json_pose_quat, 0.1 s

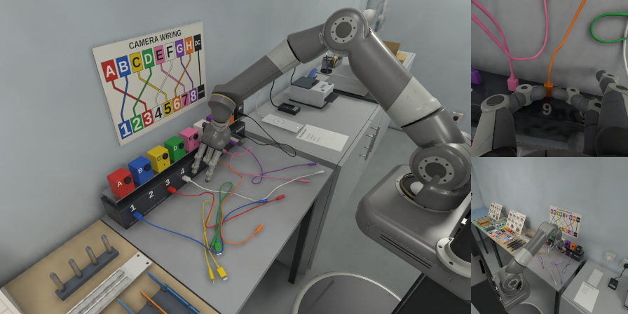R 702 206 895, 22 2 -98, -37 93 -6, 9, tips 0 -19 159, 30 95 176, 0 13 160, -30 95 176. Base. Camera 2 725 1558, 59 -54 -60, -67 -75 1
{"arm": {"position": [0.702, 0.206, 0.895], "rotation": [0.108, -0.192, 0.975, -0.011], "gripper": 0.009, "thumb": [0.000, -0.019, 0.159], "index": [0.030, 0.095, 0.176], "middle": [0.000, 0.013, 0.160], "ring": [-0.030, 0.095, 0.176]}, "base": [0.000, 0.000, 0.000]}

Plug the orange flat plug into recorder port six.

{"arm": {"position": [0.710, 0.208, 0.895], "rotation": [0.111, -0.189, 0.976, -0.011], "gripper": 0.000, "thumb": [0.000, -0.014, 0.156], "index": [0.030, 0.096, 0.176], "middle": [0.000, 0.005, 0.156], "ring": [-0.030, 0.095, 0.177]}}
